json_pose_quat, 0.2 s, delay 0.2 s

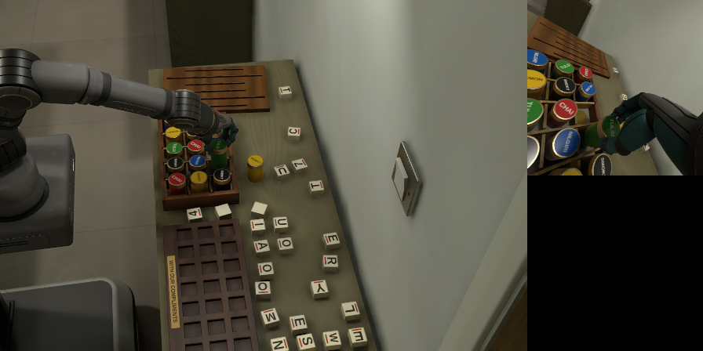R 516 30 109, 0 0 -100, 77 64 0, 32, tips 12 16 104, 18 61 105, 3 60 105. Base. Camera 409 -987 1139, 14 66 -74, 98 -17 3
{"arm": {"position": [0.516, 0.030, 0.109], "rotation": [0.000, -0.427, -0.904, 0.000], "gripper": 0.032, "thumb": [0.012, 0.016, 0.104], "index": [0.018, 0.061, 0.105], "middle": [0.003, 0.060, 0.105]}, "base": [0.000, 0.000, 0.000]}

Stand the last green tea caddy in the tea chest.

{"arm": {"position": [0.517, 0.030, 0.079], "rotation": [0.005, -0.427, -0.904, -0.003], "gripper": 0.018, "thumb": [0.013, 0.030, 0.102], "index": [0.017, 0.051, 0.103], "middle": [0.003, 0.056, 0.104]}}
